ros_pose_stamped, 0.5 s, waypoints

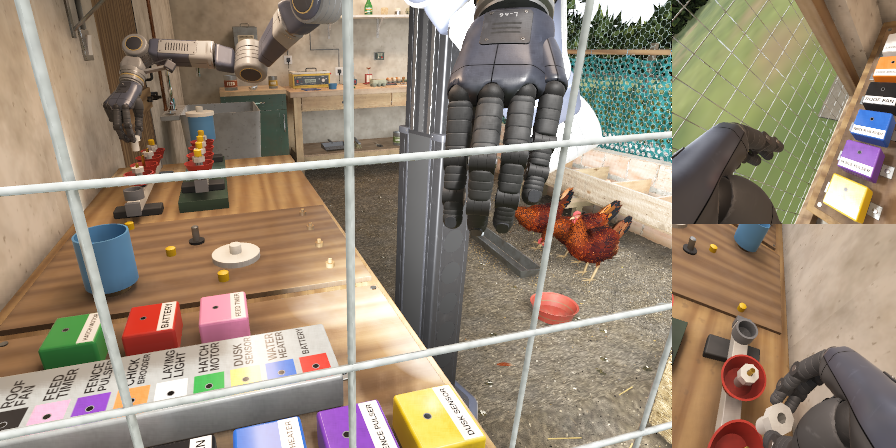R 509 -468 1016, 1 0 -100, 60 80 0, 23, tips 15 28 124, 24 65 125, 6 66 125, -10 42 56, -22 42 51. L 322 551 1111, 0 0 -100, -77 -64 0, 96, tips 15 12 123, 21 -106 124, 4 -106 125, -13 -107 122, -28 -104 102. Base. Camera 578 801 1221, -43 -82 -38, -88 47 -2
right_pose: {position: {x: 0.5087, y: -0.4679, z: 1.0163}, orientation: {x: 0.314, y: 0.949, z: 0.002, w: 0.002}}
right_gripper: {position: 0.0225}
right_thumb: {thumb_x: 0.0150, thumb_y: 0.0281, thumb_z: 0.1242}
right_index: {index_x: 0.0240, index_y: 0.0649, index_z: 0.1250}
right_middle: {middle_x: 0.0058, middle_y: 0.0663, middle_z: 0.1253}
right_ring: {ring_x: -0.0100, ring_y: 0.0422, ring_z: 0.0559}
right_little: {little_x: -0.0219, little_y: 0.0419, little_z: 0.0507}
left_pose: {position: {x: 0.3218, y: 0.5505, z: 1.1105}, orientation: {x: 0.906, y: -0.423, z: -0.001, w: 0.000}}
left_gripper: {position: 0.0960}
left_thumb: {thumb_x: 0.0150, thumb_y: 0.0120, thumb_z: 0.1231}
left_index: {index_x: 0.0211, index_y: -0.1057, index_z: 0.1242}
left_middle: {middle_x: 0.0040, middle_y: -0.1062, middle_z: 0.1253}
left_ring: {ring_x: -0.0125, ring_y: -0.1069, ring_z: 0.1215}
left_little: {little_x: -0.0281, little_y: -0.1044, little_z: 0.1022}
base: {forward: 0.0000, left: 0.0000, turn_left: 0.000}

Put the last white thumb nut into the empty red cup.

right_pose: {position: {x: 0.4974, y: -0.4897, z: 1.0065}, orientation: {x: 0.290, y: 0.957, z: -0.001, w: 0.001}}
right_gripper: {position: 0.0075}
right_thumb: {thumb_x: 0.0160, thumb_y: 0.0371, thumb_z: 0.1221}
right_index: {index_x: 0.0230, index_y: 0.0609, index_z: 0.1240}
right_middle: {middle_x: 0.0058, middle_y: 0.0623, middle_z: 0.1233}
right_ring: {ring_x: -0.0101, ring_y: 0.0424, ring_z: 0.0558}
right_little: {little_x: -0.0215, little_y: 0.0419, little_z: 0.0506}
left_pose: {position: {x: 0.3219, y: 0.5508, z: 1.1102}, orientation: {x: 0.906, y: -0.423, z: -0.001, w: 0.001}}
base: {forward: -0.0001, left: 0.0001, turn_left: 0.000}
